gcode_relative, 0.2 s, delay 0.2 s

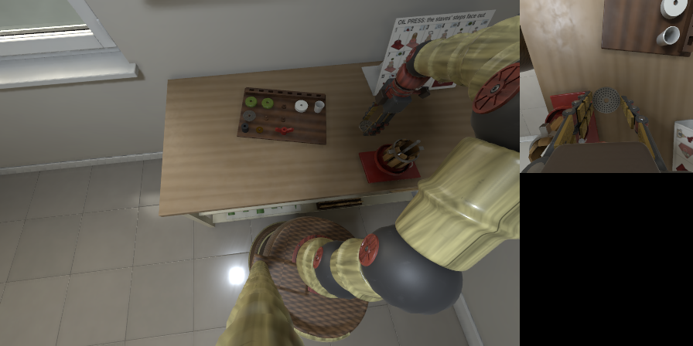R 560 -100 140, 0 0 -100, 97 26 1, 57. Base. Camera 31 203 779, 35 8 -93, 23 -97 0

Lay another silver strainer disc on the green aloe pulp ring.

G91 G1 X-13.9 Y-20.4 Z28.0 A0.0 B0.0 C0.0 S46.7
